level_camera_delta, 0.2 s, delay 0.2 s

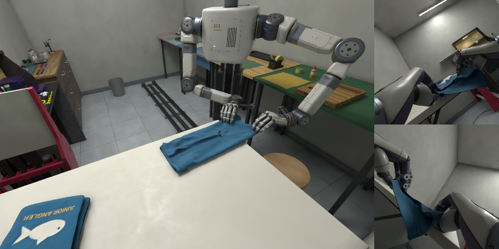R 198 536 757, -34 48 -81, -19 -88 -44, 2, tips 15 39 124, 21 56 126, 4 56 125, -12 51 122, -28 52 110. L 300 525 690, -80 57 -15, 56 82 11, 0, tips 9 -39 125, 17 -52 126, 4 -54 127, -13 -47 122, -28 -49 109. Base. Camera 1362, -3 58 81, 100 5 0

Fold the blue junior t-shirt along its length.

R506479503502500496498t502519492i499487495m500495498r500500500l500500500 L505468501503500496500t509474490i502516494m500510495r500500500l500500500 B500500500
